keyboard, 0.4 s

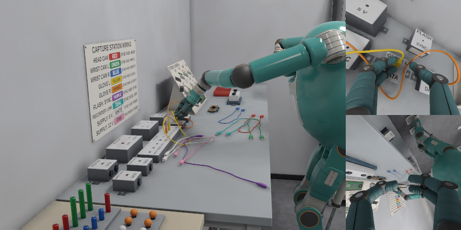R 607 291 2206, -33 67 -67, 75 -24 -62, 19, tips 0 -18 129, 12 17 131, -12 17 131. L 9 410 1702, -65 74 18, -6 -29 96, 25, tips 0 21 146, 12 -21 147, -12 -21 147. Base. Camera 1275, -1 24 97, 100 3 0

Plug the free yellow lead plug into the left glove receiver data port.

R> x1 L> a1 s4 x2 thumb 0 -1 0 index 0 1 0
